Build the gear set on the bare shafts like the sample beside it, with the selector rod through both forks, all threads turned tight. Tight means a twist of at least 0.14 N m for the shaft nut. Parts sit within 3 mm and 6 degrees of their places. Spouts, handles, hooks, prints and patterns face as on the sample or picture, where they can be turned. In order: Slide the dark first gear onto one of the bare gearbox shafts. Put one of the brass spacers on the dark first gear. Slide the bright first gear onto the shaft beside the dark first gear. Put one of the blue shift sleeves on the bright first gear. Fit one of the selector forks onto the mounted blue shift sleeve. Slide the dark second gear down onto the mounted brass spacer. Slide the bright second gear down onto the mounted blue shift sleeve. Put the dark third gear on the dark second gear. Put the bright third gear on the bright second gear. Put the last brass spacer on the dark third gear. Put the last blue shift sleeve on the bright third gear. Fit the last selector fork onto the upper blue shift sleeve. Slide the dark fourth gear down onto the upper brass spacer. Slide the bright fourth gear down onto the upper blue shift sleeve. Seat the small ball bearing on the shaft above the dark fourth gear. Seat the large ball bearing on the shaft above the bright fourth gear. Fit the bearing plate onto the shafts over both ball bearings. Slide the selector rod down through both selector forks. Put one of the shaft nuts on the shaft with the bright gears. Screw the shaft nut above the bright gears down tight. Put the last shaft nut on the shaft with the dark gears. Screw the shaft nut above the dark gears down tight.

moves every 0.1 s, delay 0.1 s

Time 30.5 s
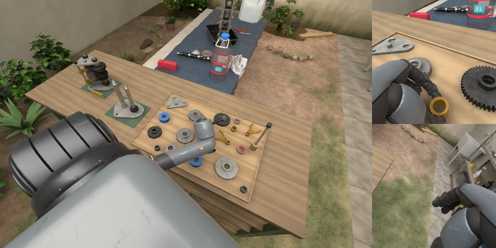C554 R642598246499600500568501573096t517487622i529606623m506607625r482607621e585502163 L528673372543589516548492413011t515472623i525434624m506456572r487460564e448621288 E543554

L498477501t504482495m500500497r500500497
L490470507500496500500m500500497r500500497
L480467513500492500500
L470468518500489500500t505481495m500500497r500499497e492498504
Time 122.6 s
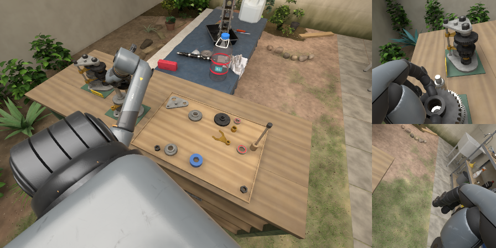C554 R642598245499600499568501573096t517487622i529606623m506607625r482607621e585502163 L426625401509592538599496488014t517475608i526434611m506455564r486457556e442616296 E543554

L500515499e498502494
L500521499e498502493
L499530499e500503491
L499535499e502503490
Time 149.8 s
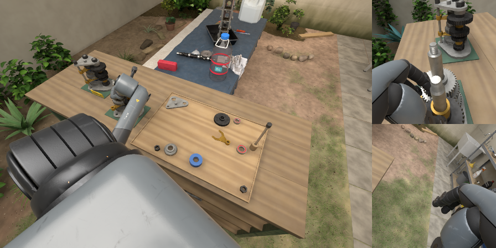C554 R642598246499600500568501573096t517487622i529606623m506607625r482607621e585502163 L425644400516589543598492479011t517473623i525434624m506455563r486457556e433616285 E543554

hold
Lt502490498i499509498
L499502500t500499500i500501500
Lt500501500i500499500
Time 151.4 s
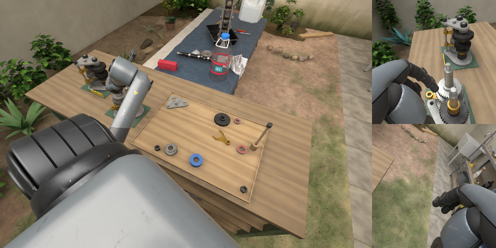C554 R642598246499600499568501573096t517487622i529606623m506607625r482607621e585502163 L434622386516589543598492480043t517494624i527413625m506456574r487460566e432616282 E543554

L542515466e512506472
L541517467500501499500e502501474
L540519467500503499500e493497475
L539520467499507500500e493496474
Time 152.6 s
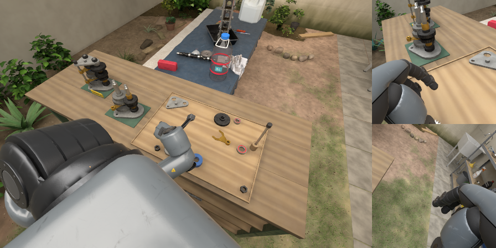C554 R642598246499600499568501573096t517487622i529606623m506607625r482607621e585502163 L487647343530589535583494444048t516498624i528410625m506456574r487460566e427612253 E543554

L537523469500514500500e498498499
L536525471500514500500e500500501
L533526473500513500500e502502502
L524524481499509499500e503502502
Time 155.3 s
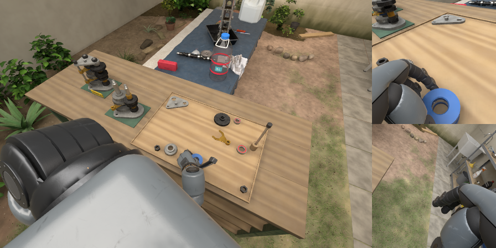C554 R642598246499600500568501573096t517487622i529606623m506607625r482607621e585502163 L509674324537589526565494424037t516491624i527419625m506456574r487460566e429613253 E543554

L500498500i498524495m500500497r500500497
L500488500t503472495i498526494m500500497r500500497
L500477501m500500497e496498500
L498467506500499500500t506473496m500500497r500500497
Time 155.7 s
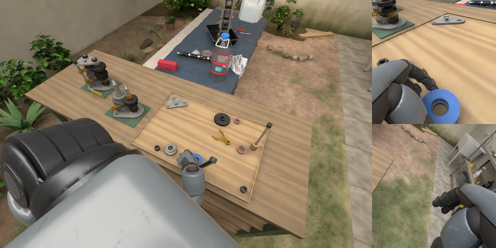C554 R642598245499600499568501573096t517487622i529606623m506607625r482607621e585502163 L509672324537589525565494424034t514489624i526421625m506456570r487460562e429613253 E543554

L496460513500497500500t506474496m500500497
L492460522501494500500m500500497r500499497
L488464531501492500500e510507509
L484469537500491500500t506473496m500500497r500499498e511509514
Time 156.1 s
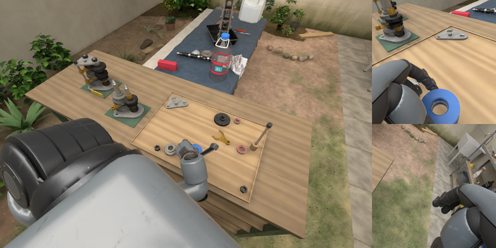C554 R642598246499600500568501573096t517487622i529606623m506607625r482607621e585502163 L507656330536589527569494428034t514489624i526421625m506456567r487459559e430614253 E543554

L480472539500490500500e513509515
L476474540500490500500e512508517
L474476539500490500500m500499499r500499499e511507519
L473479537501490501500e510506520
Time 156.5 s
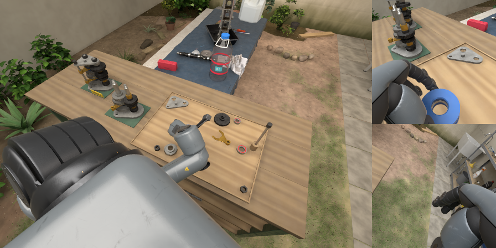C554 R642598245499600500568501573096t517487622i529606623m506607625r482607621e585501163 L498643347532589532578494438034t515489624i526421625m506456564r487458557e435617260 E543554

L471480538501490501500e509505521
L469481537500491500500e507504523
L467482536501491500500e505503523
L466483535501490501500e504501523
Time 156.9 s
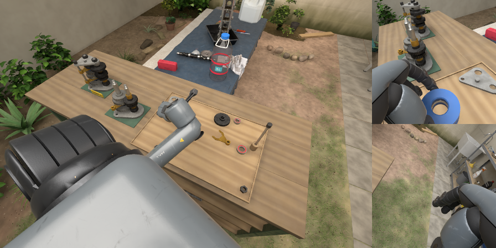C554 R642598246499600500568501573096t517487622i529606623m506607625r482607621e585502163 L485635364527589536587494450034t515489624i526421625m506455563r486457557e439620269 E543554

L465483533500490501500e503499525
L463484532501490500500e501498524
L461485531501490500500e499498523
L460485530501492501500t507473496e497496523
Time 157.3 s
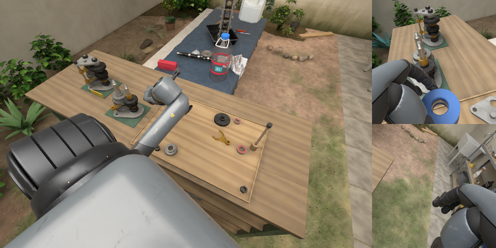C554 R642598245499600500568501573096t517487622i529606623m506607625r482607621e585502163 L469628380521589540593494464034t515489624i526421625m506455563r486457557e440620280 E543554

L459485529500494501500e494494521
L458487526500496500500e490492518
L456487525501498500500e487491515
L454489523e486491513
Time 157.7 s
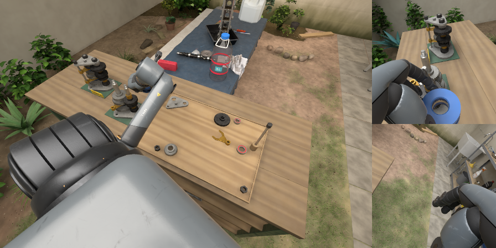C554 R642598245499600500568501573096t517487622i529606623m506607625r482607621e585502163 L451622393517589541596494473035t517489624i526421625m506455563r486457557e438617289 E543554

L453489521e485490512
L452491519t504473496e484490510
L451492517e484489508
L452495513e485490506
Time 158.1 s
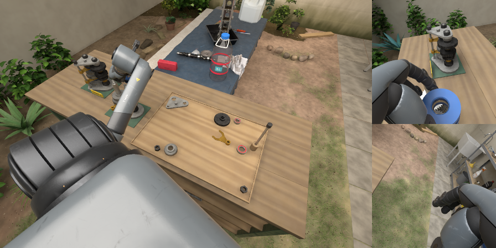C554 R642598245499600500568501573096t517487622i529606623m506607625r482607621e585501163 L428618404517589542596494473035t517489624i526421625m506455563r486457557e430611296 E543554

L455499510e486491503
L466504506e490494500
L478507502e494497497
L490505499
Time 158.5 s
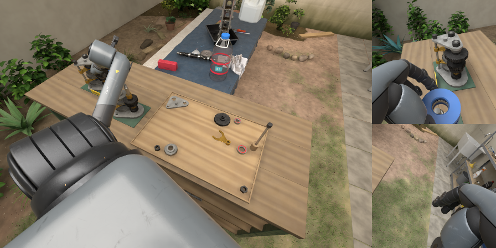C554 R642598245499600500568501573096t517487622i529606623m506607625r482607621e585501163 L412618408517589542596494473035t517489624i526421625m506455563r486457557e426609297 E543554

L498501499
hold
L501499499500499500500
hold
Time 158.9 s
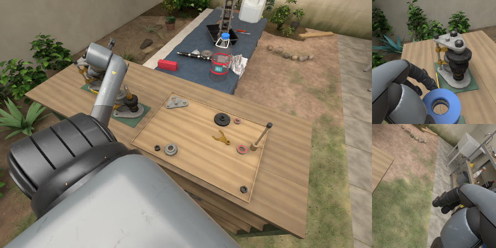C554 R642598245499600499568501573096t517487622i529606623m506607625r482607621e585502163 L409620408517589542596494473035t517489624i526421625m506455563r486457557e425609296 E543554

hold
L499505499
L498511498
L498513498
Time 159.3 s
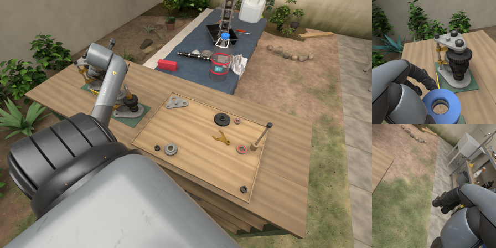C554 R642598245499600499568501573096t517487622i529606623m506607625r482607621e585502163 L409621408517589542596494474035t517489624i526421625m506455563r486457557e425609296 E543554

L499513499t504473496
L500513500
L501513500
L500516499
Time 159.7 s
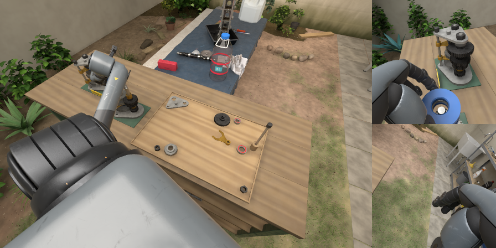C554 R642598245499600499568501573096t517487622i529606623m506607625r482607621e585502163 L408627408517589542596494474035t516489624i526421625m506455563r486457557e426610294 E543554

L500521498
L499527500e501503494
L499529500
L499522499
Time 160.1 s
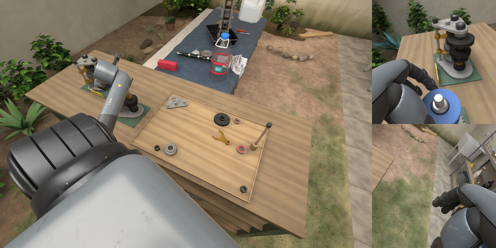C554 R642598245499600500568501573096t517487622i529606623m506607625r482607621e585502163 L408636408517589542596494474035t516490624i526422625m506455563r486457557e427612292 E543554

L499513499
L499509499
L499507499
hold
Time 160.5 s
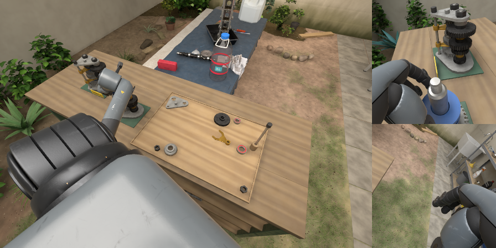C554 R642598246499600499568501573096t517487622i529606623m506607625r482607621e585501163 L408644408517589542596494474035t516490624i526422625m506455563r486457557e428613291 E543554

L499502499
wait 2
Lt502486499i499513498
Lt499500500i500501500
L499501500t500501500i500499500
Lt500501500i500498500
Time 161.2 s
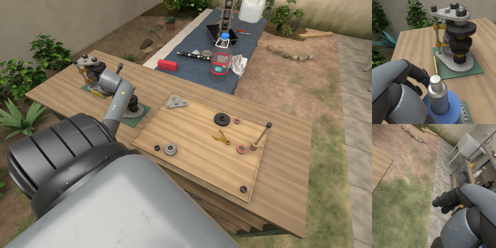C554 R642598246499600500568501573096t517487622i529606623m506607625r482607621e585502163 L408644408516589543596495474036t517491624i526421625m506455563r486457557e429613291 E543554

L500500500t500501500i500498500
L500497499t500501500i500497500
L499486497t500507500i501491500m500501504r500501504
L498474495m500502507r500502506
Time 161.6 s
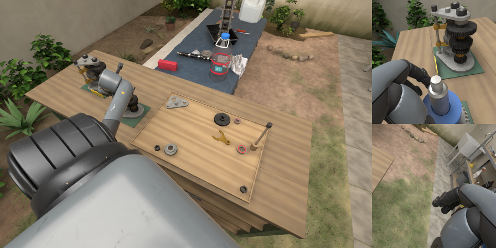C554 R642598246499600500568501573096t517487622i529606623m506607625r482607621e585502163 L408644408517589542596494474040t517494624i527419625m506455563r486457557e429613291 E543554

L498462493t500504500m500502507r500502507e491495498
L498456491t500499500m500500506r500501505e489493500
L499462493m500499505r500500504
L499473495
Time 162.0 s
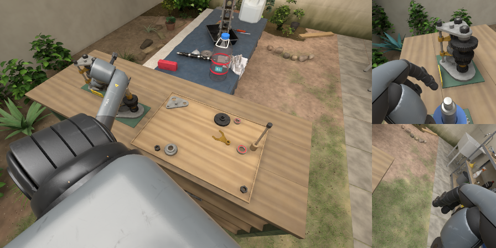C554 R642598246499600500568501573096t517487622i529606623m506607625r482607621e585502163 L407629405517589543596494474048t516499624i527411625m506457571r487460564e425611290 E543554

L500487498r500500502
L499496500m500500501
hold
L500500500
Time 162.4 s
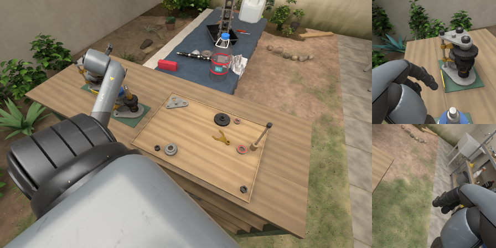C554 R642598246499600500568501573096t517487622i529606623m506607625r482607621e585502163 L407622403517589542596494474048t517498624i527411625m506456574r487460567e424610291 E543554

hold
Lt500502500i500497501m500500505
Lt500506500i501492500m500495522
Lt500511499i501487499m500473542
Lt500513498i501487498m500448543
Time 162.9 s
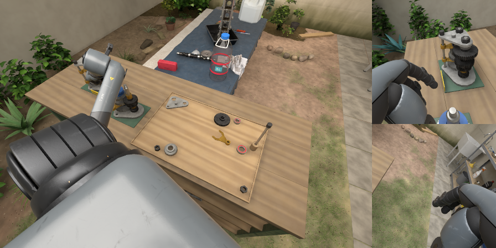C554 R642598246499600500568501573096t517487622i529606623m506607625r482607621e585502163 L407622404517589542596494474055t516501624i528405625m506455589r487460567e424610291 E543554

Lm500445526
Lm500464507
Lm500482500
hold
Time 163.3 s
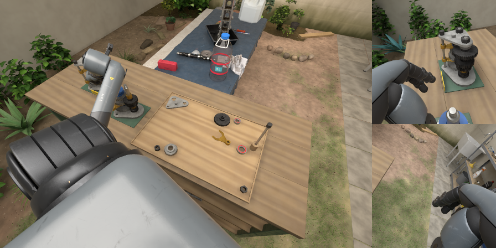C554 R642598246499600500568501573096t517487622i529606623m506607625r482607621e585502163 L407622404517589542596494474096t516513622i529394623m506398625r487460567e424610291 E543554

L501499499t501498501i500502501m500504500
L507496491t500492502i499508502m500511500
L515495482t500489501i499511501m500511499
L526498473t500490501i499512500m500511500e504508479
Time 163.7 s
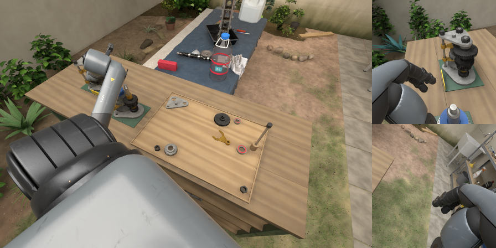C554 R642598245499600499568501573096t517487622i529606623m506607625r482607621e585502163 L409621401516589543596495474091t517508623i529399625m506402625r487460567e425611290 E543554

L535501467t500489500i499510499m500512500e507510473
L540505465t500488500i499511500m500512500e511511471
L543508466t500488500i499513500m500512500e513510472
L543510469t500489500i499513500m500512500e514508475
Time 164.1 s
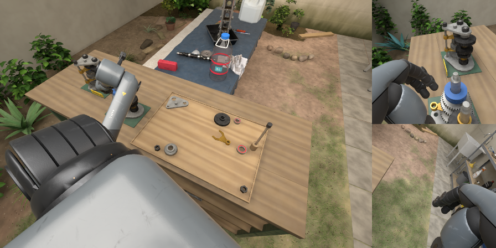C554 R642598246499600500568501573096t517487622i529606623m506607625r482607621e585502163 L427622385516589543596495474058t517492624i527416625m506418625r487460567e429616276 E543554

L544511471t500489500i499510500m500505500e515507476
L546512473t500491500m500505500e512504479
L547513473499501500500t500499500i500501500e500499484
L546513475498505501500t501492498i500506499m500508498r500500498e496498489
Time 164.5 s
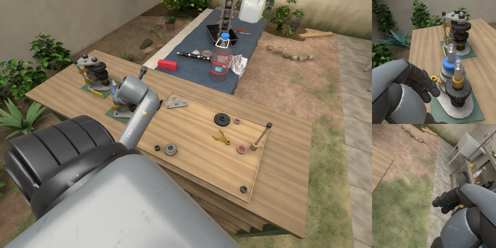C554 R642598246499600499568501573096t517487622i529606623m506607625r482607621e585502163 L444627374516589543596495474040t517482624i526426625m506425625r487460567e434618268 E543554

L546514477496509502500t500498500i500501500m500501500r500501500e500500492
L547514479495512503500t500492499i500505499m500503499r500500499e503501497
L549514480494514504500t499502501i500498501m500497501r500500501e503501501
L550514482494515505500i500498500e505502505
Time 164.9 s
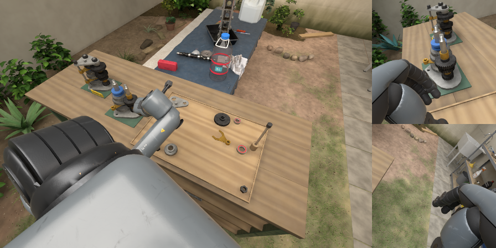C554 R642598246499600499568501573096t517487622i529606623m506607625r482607621e585502163 L465633363518592535592497461031t517477623i526429624m506429624r487460566e433617264 E543554

L549515483494516505500e507503508
L550515484495516505500i500499500e514506507
L549514486496515505500e518507508
L551514487496516506500
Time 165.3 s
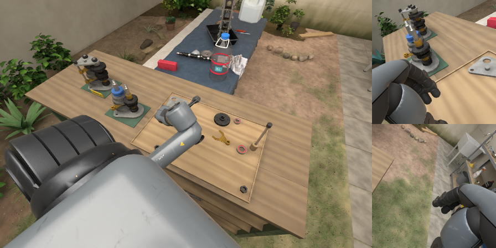C554 R642598246499600500568501573096t517487622i529606623m506607625r482607621e585502163 L490640355516596523579502438037t516480624i526427625m506427625r487460567e439620268 E543554

L551515489496515506500
L551515490496515506500e520505521
L551515491497515506500e518503526
L552516493497515507500e523502525
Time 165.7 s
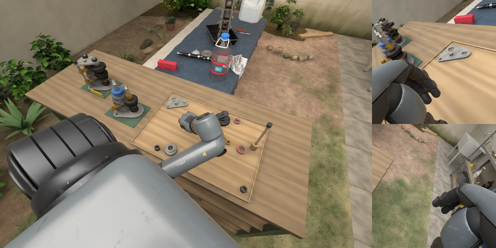C554 R642598246499600500568501573096t517487622i529606623m506607625r482607621e585502163 L512647350510598515562506422037t516480624i526427625m506427625r487460567e448622278 E543554

L552516495497515507500e528502521
L552516496498516506500e530500519
L551517498499516506500e531499518
L549518500499514506500e532497518
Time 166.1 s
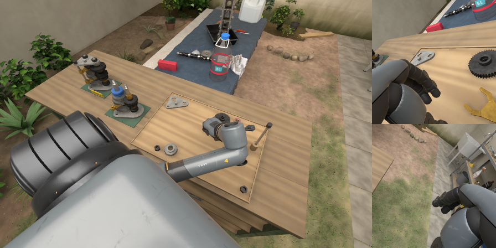C554 R642598246499600500568501573096t517487622i529606623m506607625r482607621e585502163 L533654348502599511544509411037t516480624i526427625m506427625r487460567e458622285 E543554

L545519502499512505500
L533518503500508503500
L520516502500504501500e514496510
L509509501e505497508
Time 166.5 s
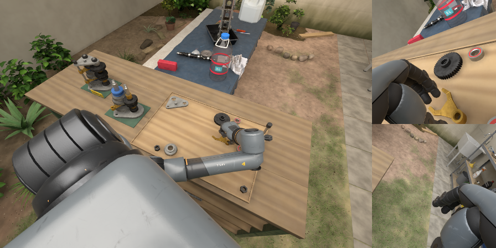C554 R642598246499600500568501573096t517487622i529606623m506607625r482607621e585501163 L550662349496599510529511405037t516480624i526427625m506427625r487460567e473620292 E543554

hold
L499500500
hold
L500501501
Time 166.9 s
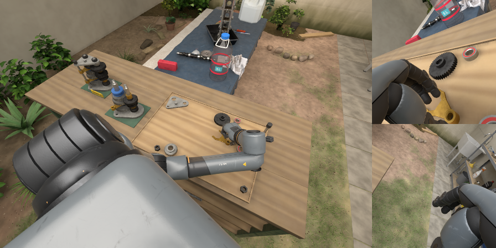C554 R642598246499600500568501573096t517487622i529606623m506607625r482607621e585502163 L551663349497599510529511405037t516480624i526427625m506427625r487460567e473620293 E543554

L501509501e498498506
L501516502e497497512
L500518502e497497513
L499517501e498496511
